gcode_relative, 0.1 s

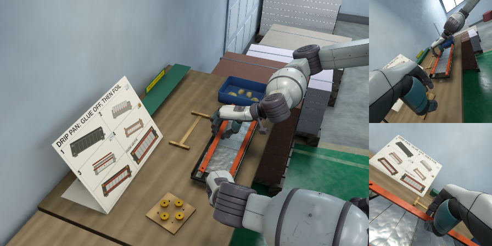R 713 134 80, 37 0 -93, 93 0 37, 12, tips 21 36 153, 30 69 155, 6 70 155. L 583 517 163, 10 -14 -98, -57 81 -17, 34, tips 21 -31 153, 30 -85 155, 6 -85 154. Base. Camera 425 1113 962, 31 -71 -64, -92 -40 0

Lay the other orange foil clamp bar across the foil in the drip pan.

T1 G91 G1 X1.1 Y0.2 Z-1.3 A-0.2 B-0.1 C-0.5 S0.0
T2 G91 G1 X0.0 Y0.0 Z0.0 A0.0 B0.0 C0.0 S34.0
